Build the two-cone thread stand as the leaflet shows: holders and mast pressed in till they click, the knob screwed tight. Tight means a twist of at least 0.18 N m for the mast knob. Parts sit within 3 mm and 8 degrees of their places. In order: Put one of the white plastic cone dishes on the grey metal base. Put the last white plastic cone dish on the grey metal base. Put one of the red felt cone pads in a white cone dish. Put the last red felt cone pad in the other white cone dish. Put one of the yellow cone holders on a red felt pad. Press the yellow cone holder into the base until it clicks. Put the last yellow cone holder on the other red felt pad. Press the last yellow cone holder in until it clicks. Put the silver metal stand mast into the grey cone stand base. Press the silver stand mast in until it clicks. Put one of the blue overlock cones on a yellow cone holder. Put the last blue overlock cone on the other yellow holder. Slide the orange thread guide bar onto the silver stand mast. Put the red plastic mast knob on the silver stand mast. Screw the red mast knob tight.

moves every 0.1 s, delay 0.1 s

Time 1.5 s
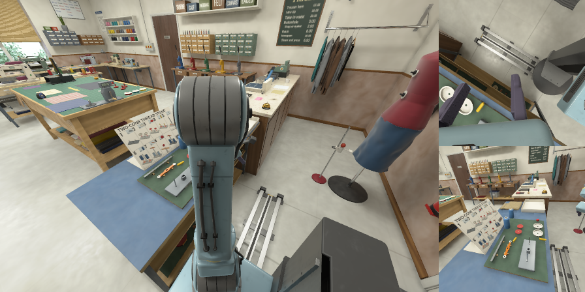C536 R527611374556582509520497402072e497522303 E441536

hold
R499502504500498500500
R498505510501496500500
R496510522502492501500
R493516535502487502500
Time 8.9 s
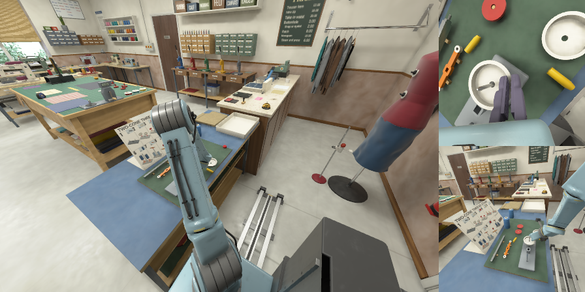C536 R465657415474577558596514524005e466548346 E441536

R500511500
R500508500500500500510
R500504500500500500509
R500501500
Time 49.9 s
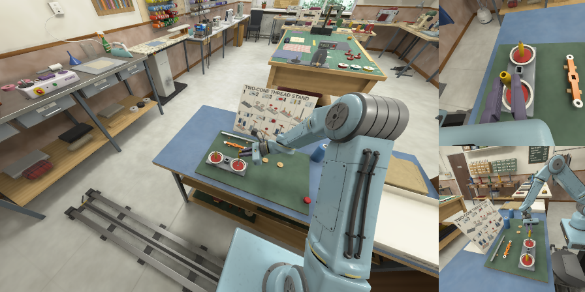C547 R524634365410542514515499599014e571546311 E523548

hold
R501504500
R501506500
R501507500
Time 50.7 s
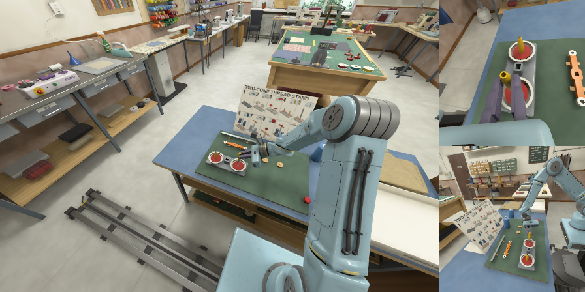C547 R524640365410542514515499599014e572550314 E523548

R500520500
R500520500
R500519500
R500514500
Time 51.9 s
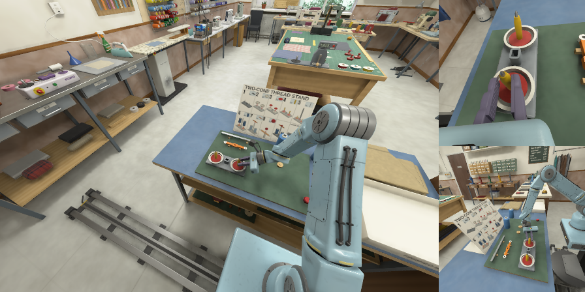C547 R524651365410542514515499599020e573557320 E523548

R499481502
R499481500
R499487499500500501489
R500494498
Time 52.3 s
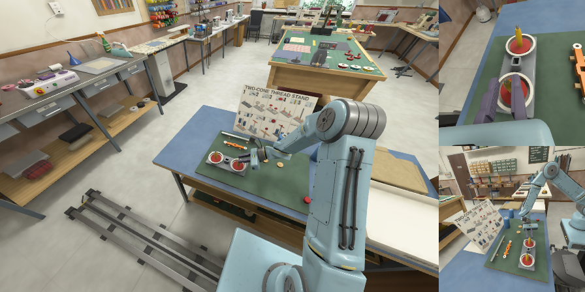C547 R524644365410542514515499599017e573553317 E523548

R500500497
R500505498
R500508500
R500509500
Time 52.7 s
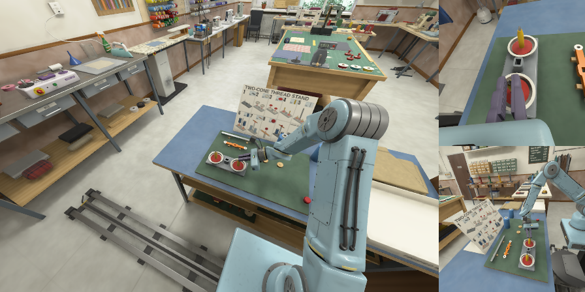C547 R524644365410541514515499599008e573553317 E523548

R500512500
R500515500
R500517500
R500518500
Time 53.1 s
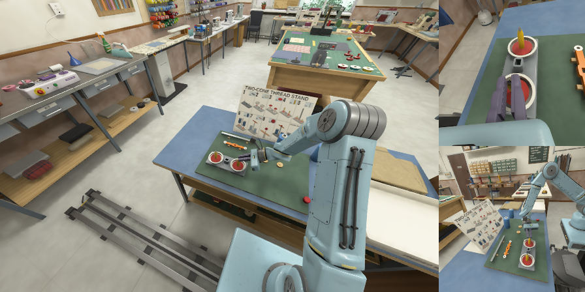C547 R524645365409538514514498599008e574555319 E523548

R500517500
R500512500
R500506500
R500500500
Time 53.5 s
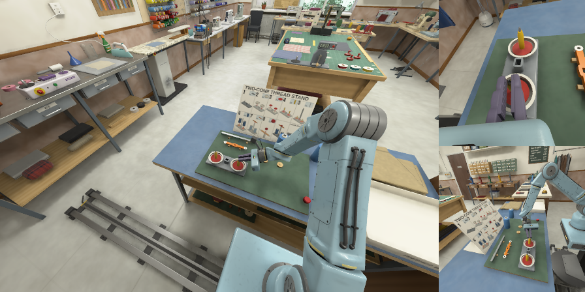C547 R524644365409539514515499599008e574554318 E523548

R500495500
R500494500
R500497500500500498500
R500500500
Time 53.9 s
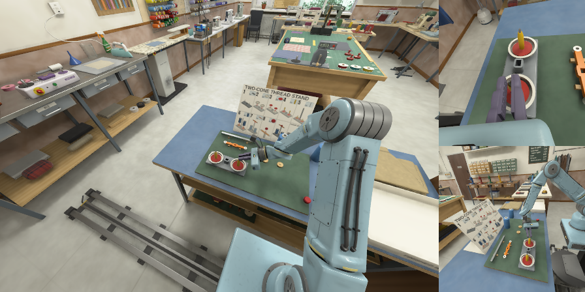C547 R524643364410541514515499599008e573552316 E523548

hold
R501499500
R504494500
R509488500
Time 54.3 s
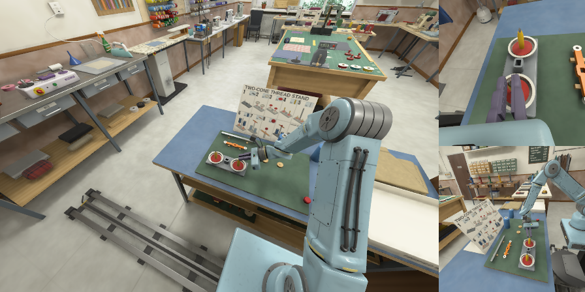C547 R525642364410542514515499599008e573551315 E523548

R516484503500501499500
R521484510499502497500
R514493530498503492500
R505504550497506487511
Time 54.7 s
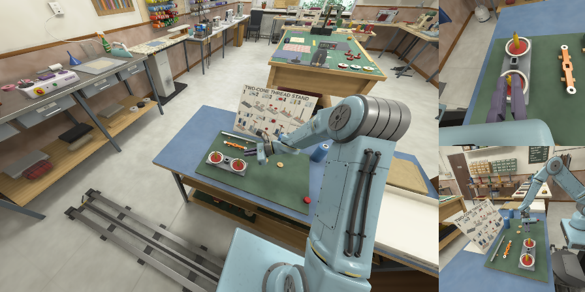C547 R532636371413547516518499598008e573548312 E523548

R499513561496507485500
R499516562496508484520
R499518561496508484500
R499520559496508484500
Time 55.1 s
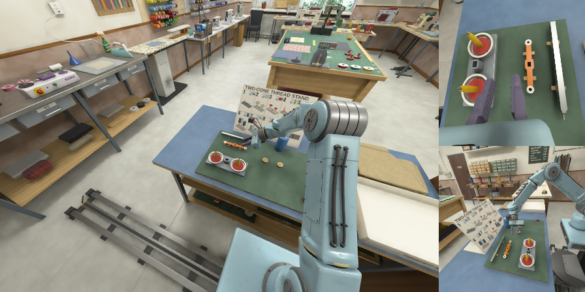C547 R532642396428566521528501596028e563557322 E523548

R500521555496508485500
R499521548497507487500
R499517536498505490500
R499512523499504493500
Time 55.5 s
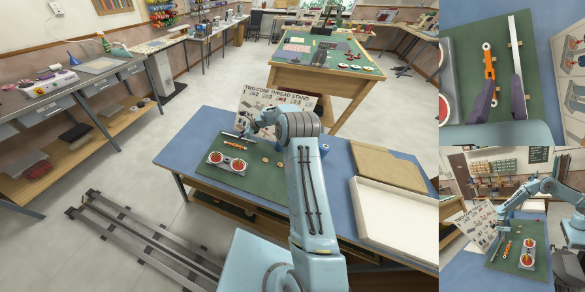C547 R532650416444579523537500593028e553573332 E523548

R500506511
hold
hold
hold
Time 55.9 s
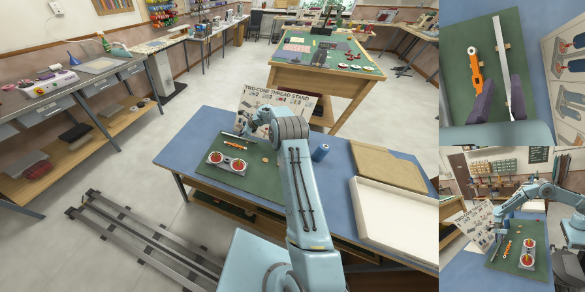C547 R532651419446581524539499592028e552575333 E523548

R496508502
R491516503
R488523503
R489523502500500499500
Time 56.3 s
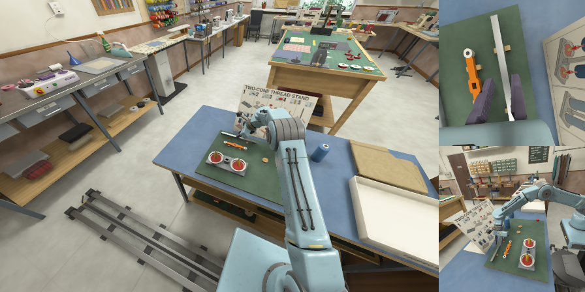C547 R529657420446581524539499592028e550579335 E523548

R493518499
R496510497500500500472
R499503497
hold
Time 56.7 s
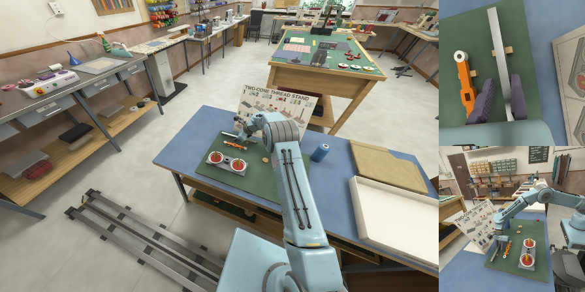C547 R526662420447581524539499592019e549582336 E523548

hold
hold
R500500500
R500499500
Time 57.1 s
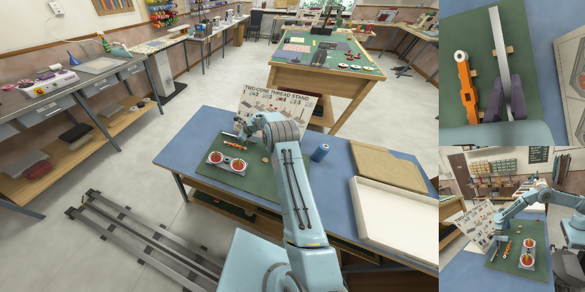C547 R526662419447581524539499592011e549582336 E523548

R500493500
R500486499499501500500
R499480495495505502500
R497478491490511504500
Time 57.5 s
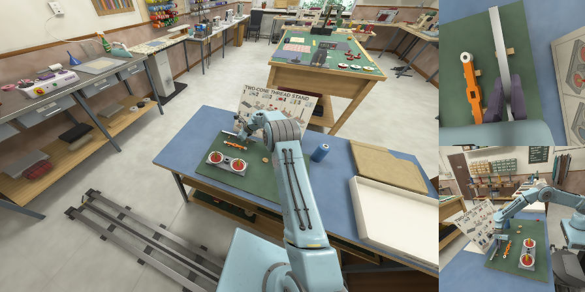C547 R526657419447581523542502591011e548578334 E523548

R495479485483518507500
R493480481478524510500
R492483478475527511500
R491484477474528511500
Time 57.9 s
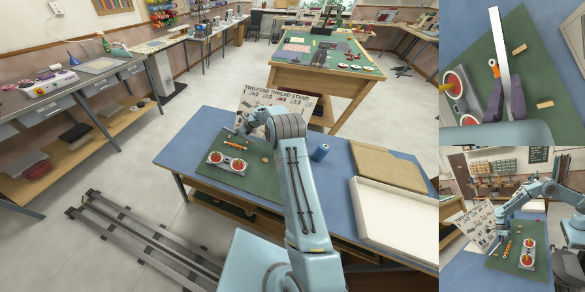C547 R523649411442580517566534567011e547570330 E523548

R491484477473529511500
R491484476473529511500
R491485476473529511500
R490486476473529512500
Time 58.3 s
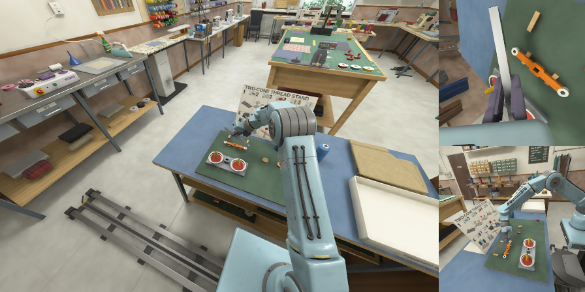C547 R519642400435575512576564514011e547561325 E523548

R491486476473529512500
R491486476473529511500
R491486477474529511500
R490486477474529512500
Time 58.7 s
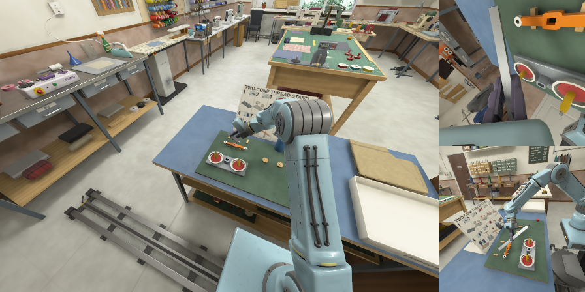C547 R515636390427567514556570456011e548552318 E523548

R491486477474528512500
R491486477473528511500
R492486477473529511500
R491486477474529511500
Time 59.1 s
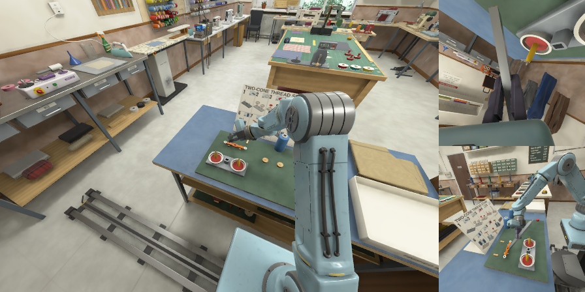C547 R511630380423560520517550415011e549544310 E523548

R492486477473529511500
R492488478474528511500
R493496482477525510500
R495503486481521508500
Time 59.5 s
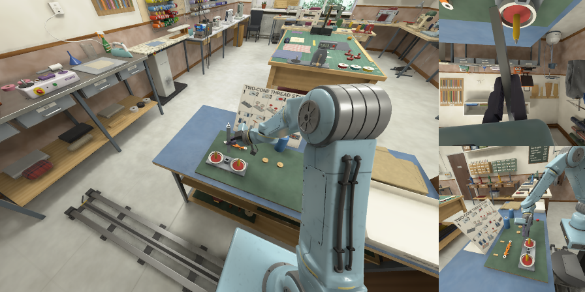C547 R508626371424557530472513405011e549536301 E523548

R497505492488512505500
R499501497
hold
hold
